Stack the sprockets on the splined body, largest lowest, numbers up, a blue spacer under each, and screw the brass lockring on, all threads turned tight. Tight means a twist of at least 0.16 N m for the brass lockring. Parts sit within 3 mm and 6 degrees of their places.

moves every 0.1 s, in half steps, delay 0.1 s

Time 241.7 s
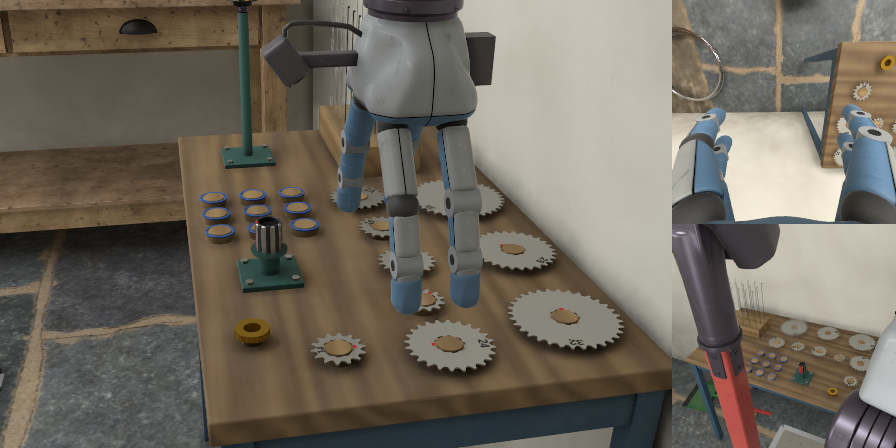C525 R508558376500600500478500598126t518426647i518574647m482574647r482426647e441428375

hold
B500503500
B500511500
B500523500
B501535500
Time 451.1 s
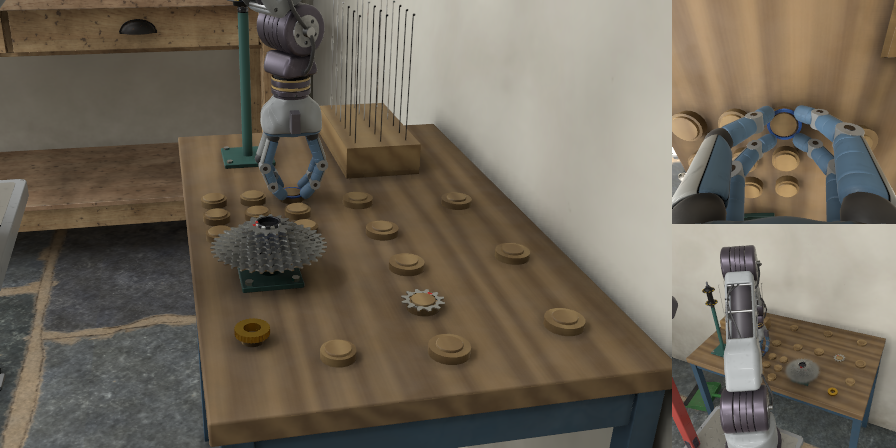C525 R480622553500600500598500519021t519482647i518520646m482518647r482483647e434486515

hold
hold
R500490500
R501478496
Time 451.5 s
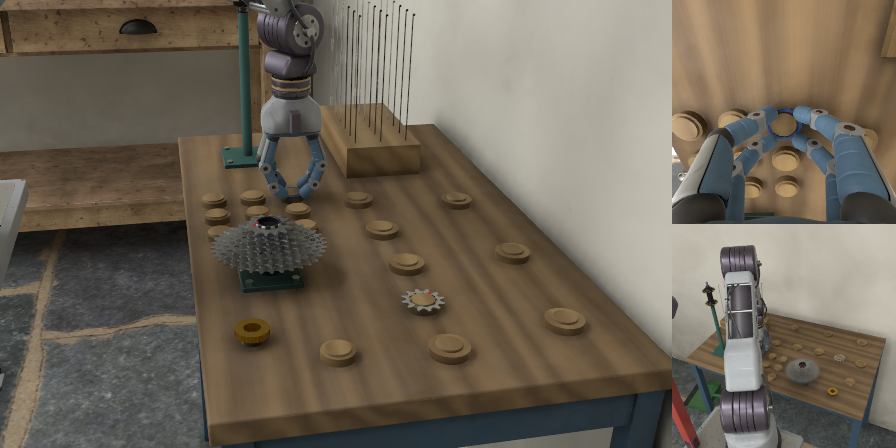C525 R480621553500600500598500519017t519486646i518519646m482517647r482484647e434485515

R499466480502500500500
R497464457
R496464426502500500500
R494466402502498500500
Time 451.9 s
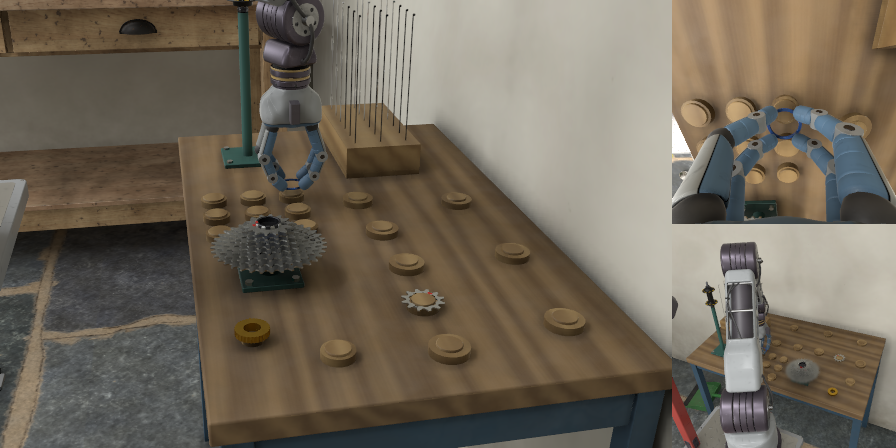C525 R480616549500600501598500519017t519486646i518518647m482517646r482484647e432481510

R494468383
R493468377502500502500
R493468375502502502500
R493468375504500503500
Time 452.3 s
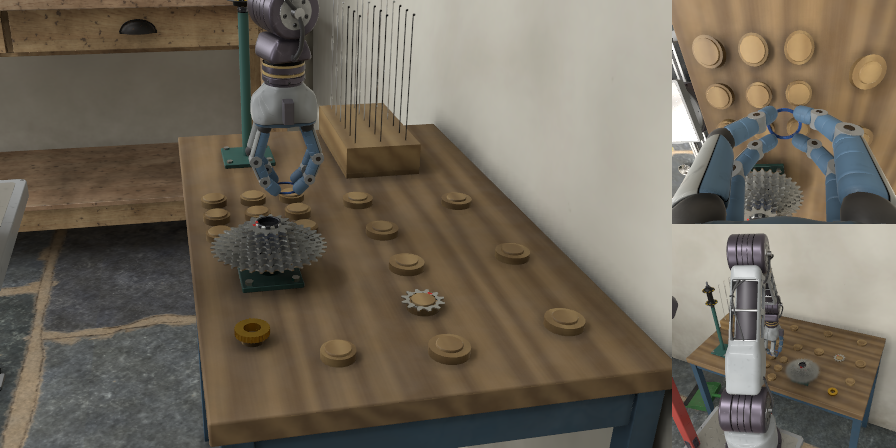C525 R478608524499600503598500519017t519486646i518518647m482517646r482484647e428470492

R493470377
R492472379502500500500
R494476393
R495486410502500502500
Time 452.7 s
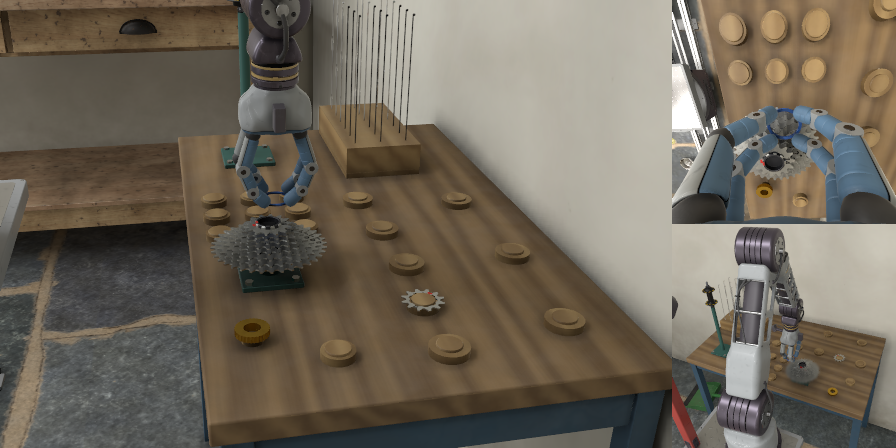C525 R477602499499600505598500519017t519486646i518518647m482517646r482484647e422464478

R498502441
R499516469
R500514490500500500500
hold
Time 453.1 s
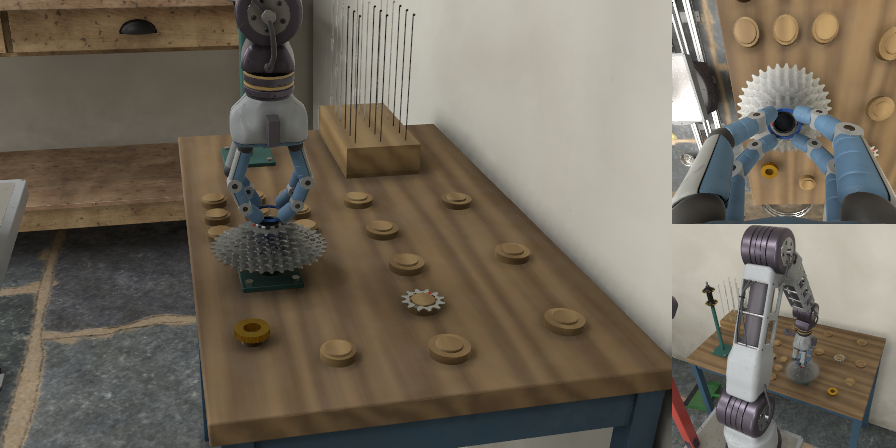C525 R476602488498600506598501519017t519486646i518518647m482517646r482484647e423464474

hold
R500502502
hold
hold
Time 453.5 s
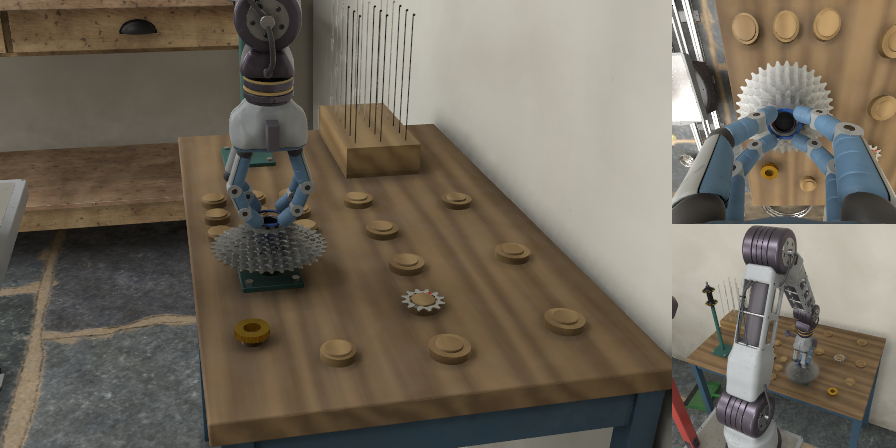C525 R476603488498600506598501519017t519486646i518518647m482517646r482484647e424464474

hold
R498502498504500501500
R498504498506500503500
R500504498
R504504501
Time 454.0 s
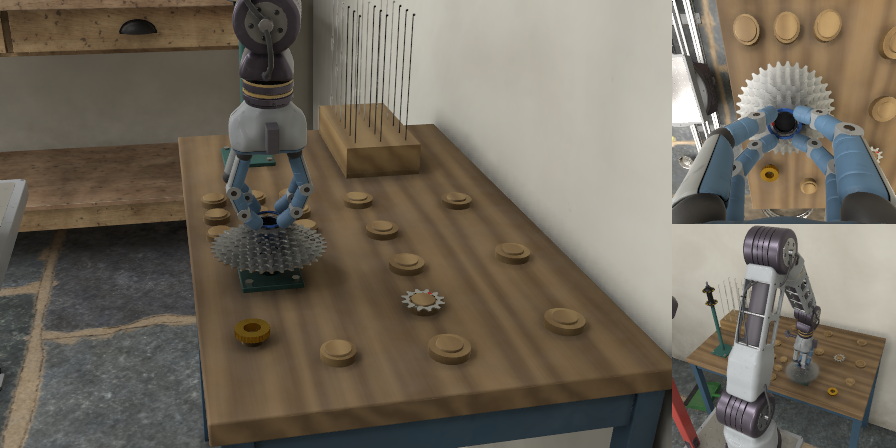C525 R476604488497600509598502519017t519486646i518518647m482517646r482484647e425464473

R502502502
R499502504
R497500504498500500500
R502500502494500499500
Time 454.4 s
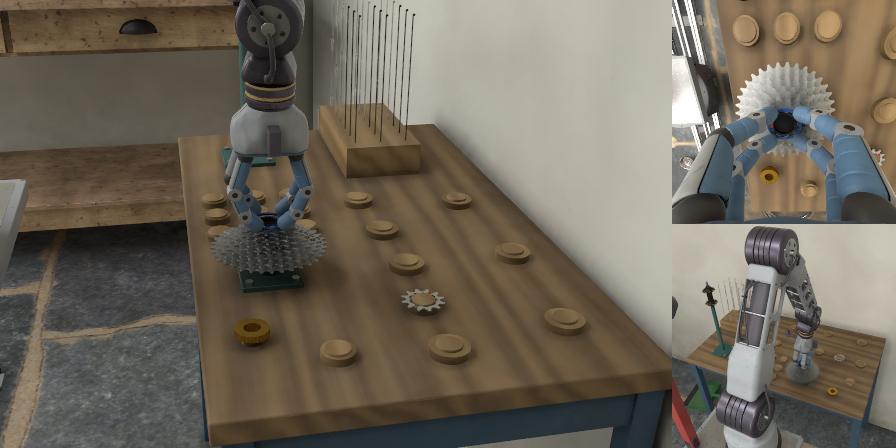C525 R476604488496600509598502519016t519486646i518518647m482517646r482484647e425465473

R500500502492500499500
R500502502492500499500
hold
hold
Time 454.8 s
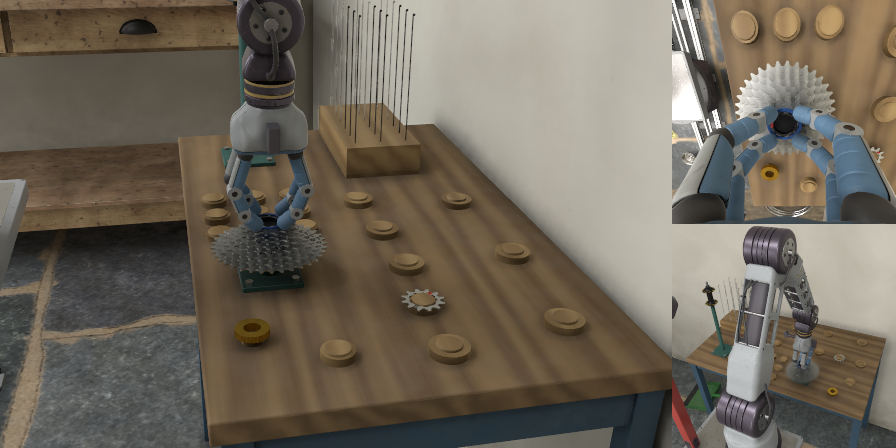C525 R476605488497600504598502519016t519486646i518518647m482517646r482484647e425465475

hold
hold
hold
Rt499501499i500496499m500498499r500504498
Rt499495500i500502500m500504500r500497499
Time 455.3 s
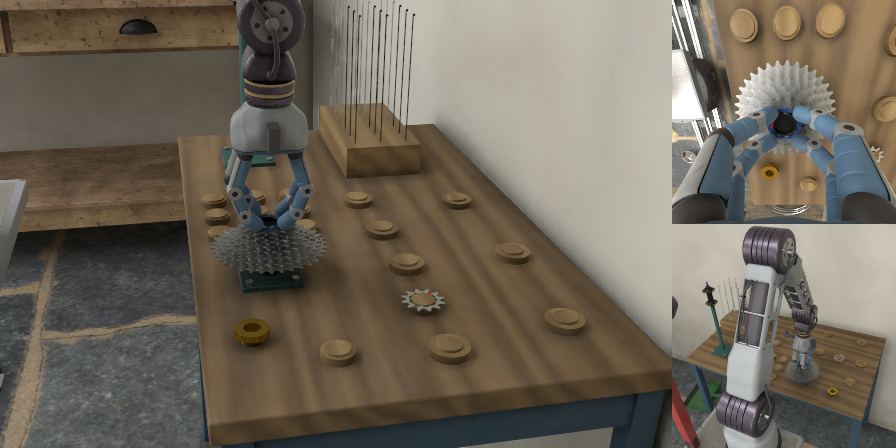C525 R476605488497600504598502519016t519486646i518518647m482517646r482484647e425465475

Rt499488500i500509500m500510500r500489500
Rt500486500i500511500m500512500r500487500
Rt500490500
Rm500505500r500495500
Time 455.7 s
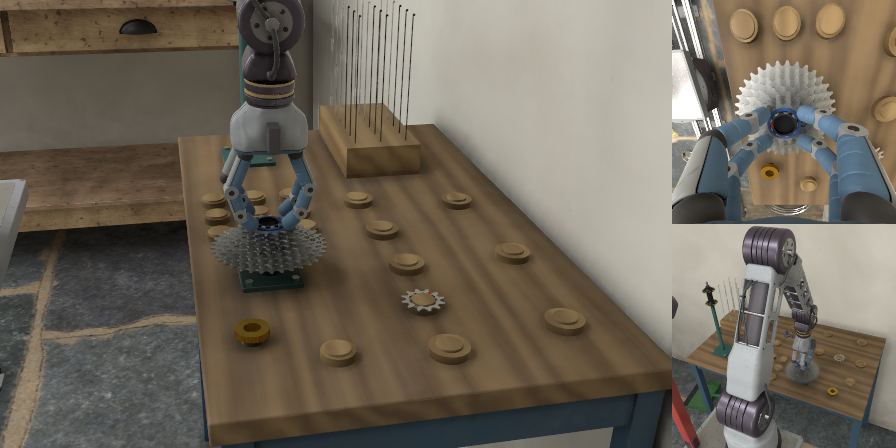C525 R476605488497600504598502519034t518475646i518525647m482524646r482476647e425465475

hold
hold
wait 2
R500484500500526500500t500496500i500504500m500504500r500496500
R507468497498554500500
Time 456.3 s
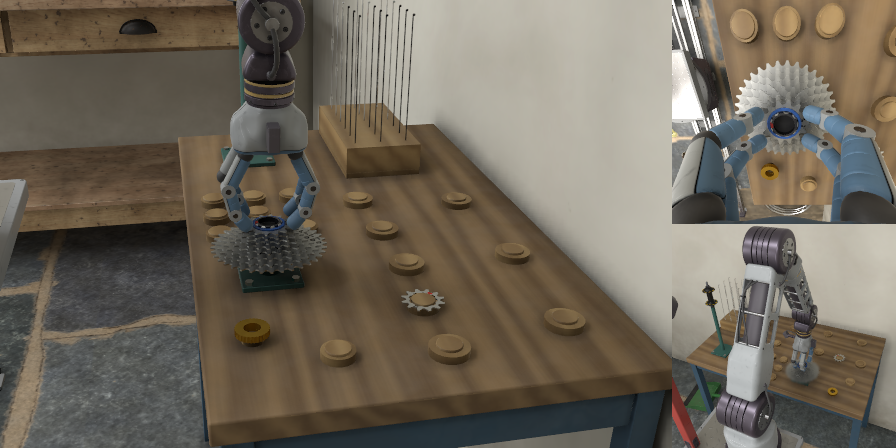C525 R476605488497600504598502519043t518471646i518529647m482529646r482471647e425465475

R533472487498580498500i500503500
R563494476498596500500
R587516466498604500500
R598530462498606500500
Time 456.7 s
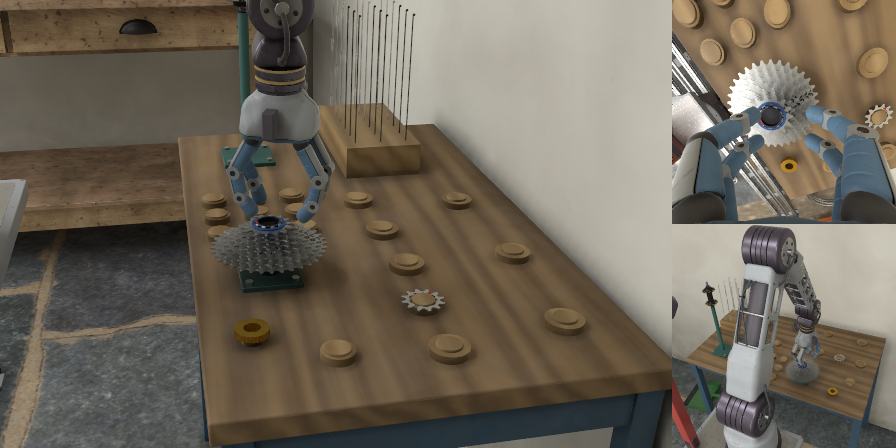C525 R485601485500600503592502461050t518467646i518533647m482533646r482467646e428466473

R602538461498606500500
R604540461498608502500
R602540461498608502500
R598538462498606500500
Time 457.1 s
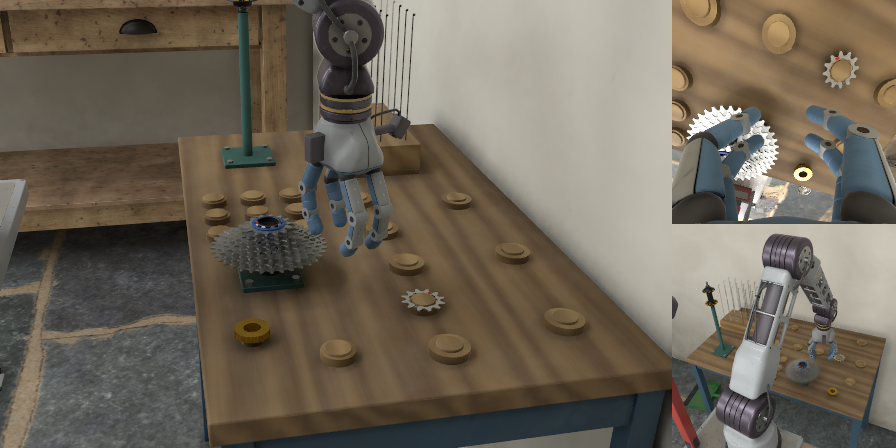C525 R506608477500600502540502408050t518467646i518533647m482533646r482467646e444477470

R587534468498606500500
R571530474498604502500
R550524482498590500500
R528518489498570500500
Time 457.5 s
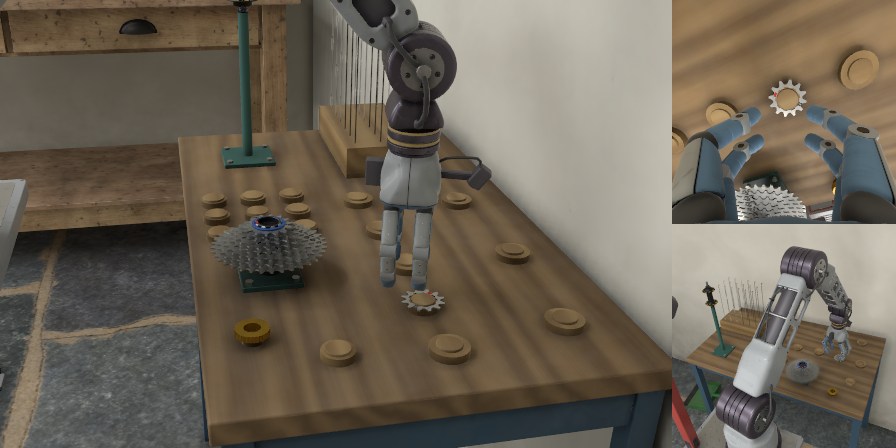C525 R522615470500600500468500405050t518467646i518533647m482533646r482467646e454488467

R513510496500540500500
R504506499500516500500
R500500500
hold
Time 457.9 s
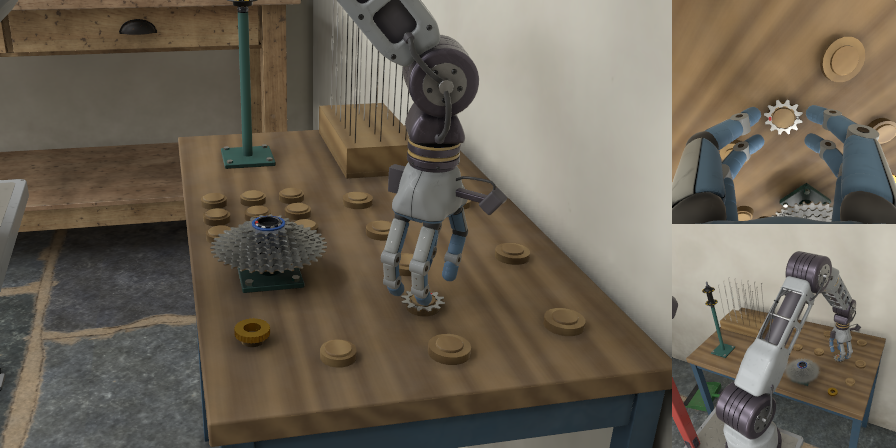C525 R525617469500600500445500416050t518467646i518533647m482533646r482467646e456490467

hold
hold
R500510500
R500520500
R500526500
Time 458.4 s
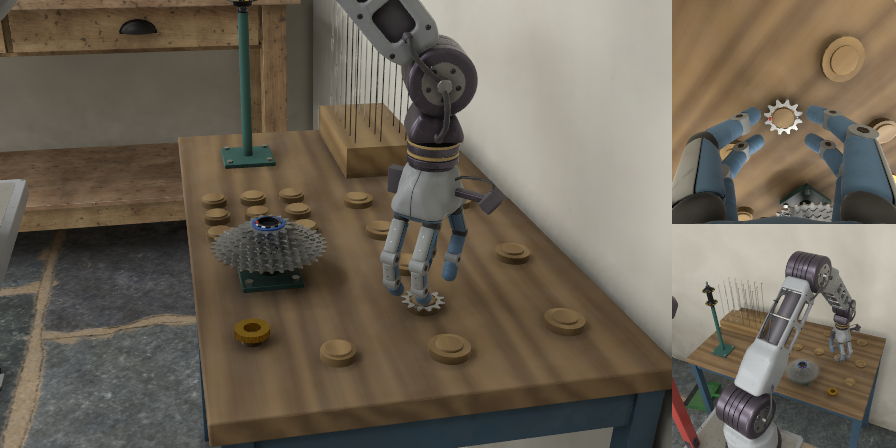C525 R525618469500600500446500416050t518467646i518533647m482533646r482467646e457491467

R500522500
R500514500
hold
hold
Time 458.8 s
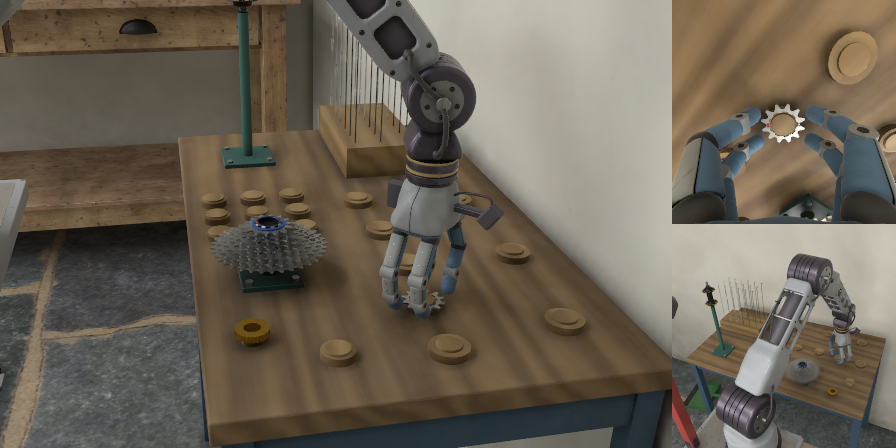C525 R525622469500600500446500416050t518467646i518533647m482533646r482467646e458492467

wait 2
Rt500503500i500496500m500497500r500503500
Rt500504500i500495500m500496500r500505500
Rt500504500i500495500m500496500
Rt500504500i500495500m500496500r500505500
Rt500504500i500495500m500496500r500505500
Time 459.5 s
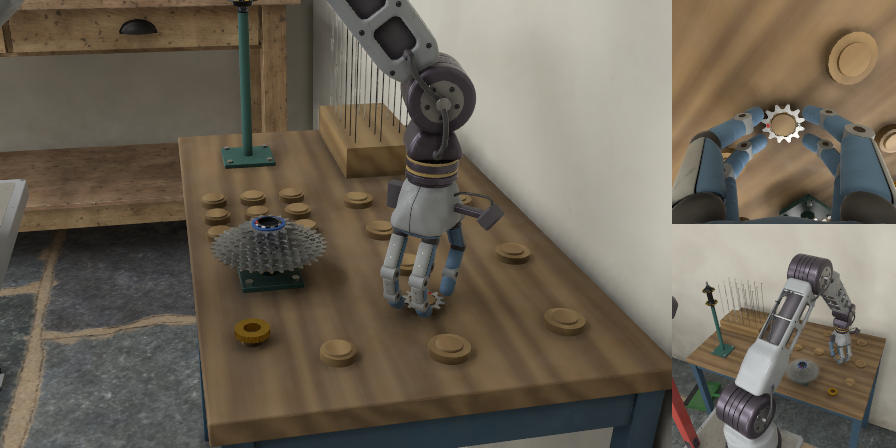C525 R525622469500600500446500416040t518471646i518527647m482529646r482472646e458492467

Rt500504500i500495500m500496500r500505500
Rt500504500i500495500m500496500r500505500
Rt500504500i500495500m500496500r500505500
Rt500504500i500495500m500496500r500505500
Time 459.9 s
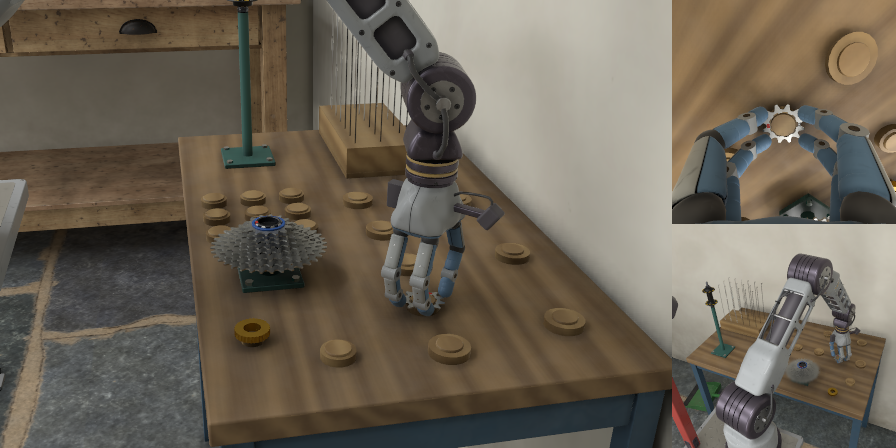C525 R525621469500600500446500416030t518476646i518523647m482524646r482477647e458492467

Rt500504500i500494500m500496500r500505500
Rt500504501i500499500m500496501r500500499
Rt500504500m500501500r500500499
Rt500503499i500493498m500496499r500507498
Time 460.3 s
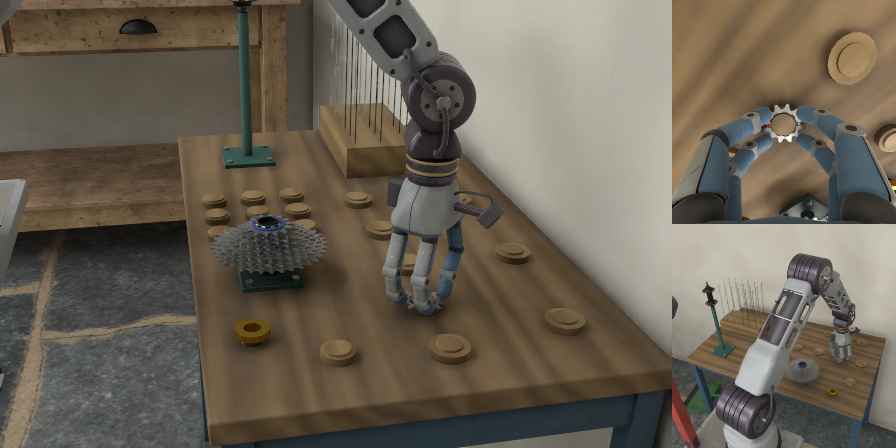C525 R525621469500600500446500416027t518480647i518522647m482522647r482477647e458492467

Rt500506497i500488496m500491497r500512497
Ri500486496m500490497r500513497
hold
Ri500487496
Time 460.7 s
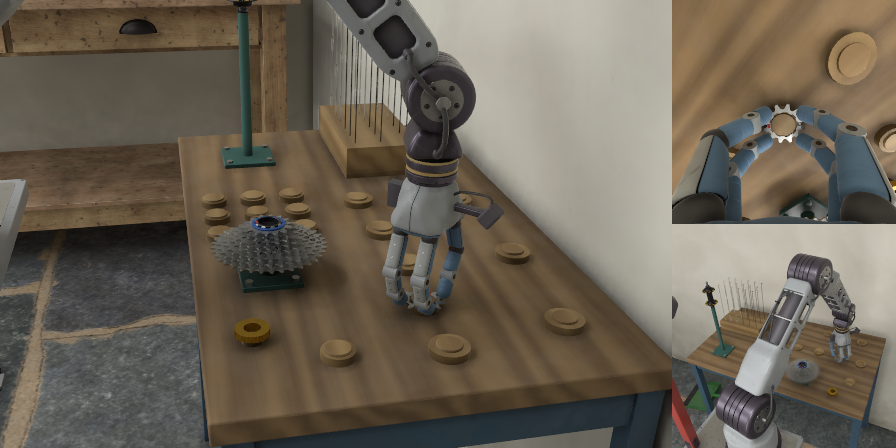C525 R525621469500600500446500416026t519480646i518522647m482522647r482478647e458492467

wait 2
R500490500
R498478502500496500500
R487466506500476500500
R470466511500450500500
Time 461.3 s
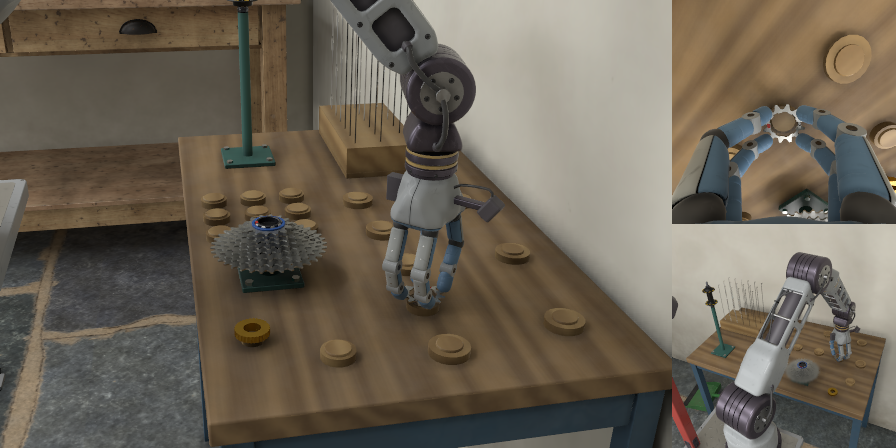C525 R524618470500600500451500413026t519480646i518522647m482522647r482478647e456489467

R448464520500424498500
R428466528500406498500
R413466534500396498500
R405466536500394500500
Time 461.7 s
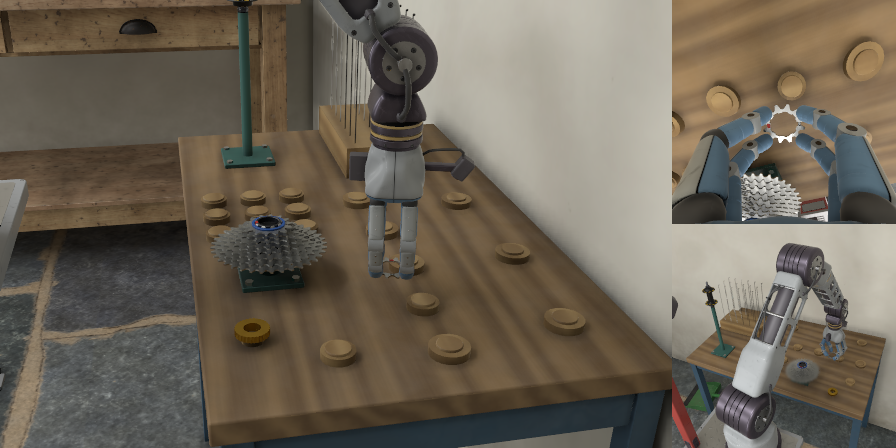C525 R513611474501600500501500400026t519480646i518522647m482522647r482478647e449482469

R402466538502396500500
R402466538502396500500
R405468536502396500500
R409470535502394500500
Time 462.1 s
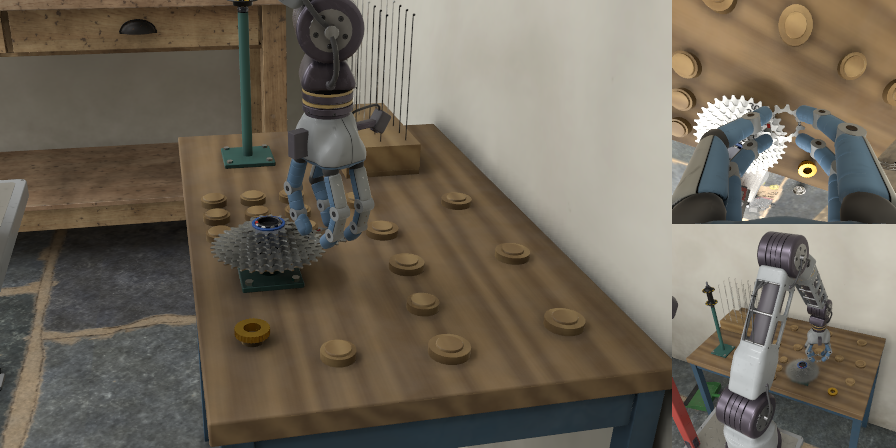C525 R490604483502600502575500433026t519480646i518522647m482522647r482478647e431468473

R420478529502394502500
R435486523502398502500
R461504516502412502500
R482516509502430500500
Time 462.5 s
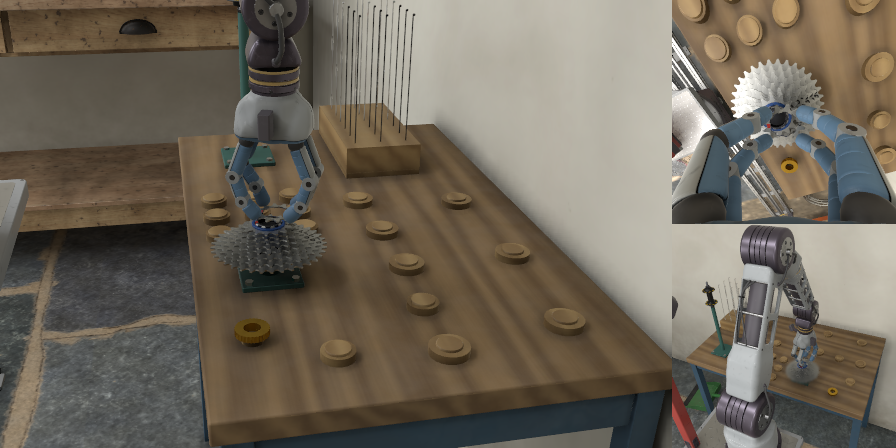C525 R477601488499600503600501491026t519480646i518522647m482522647r482478647e422463474

R495516503502460500500
R498504500
hold
hold
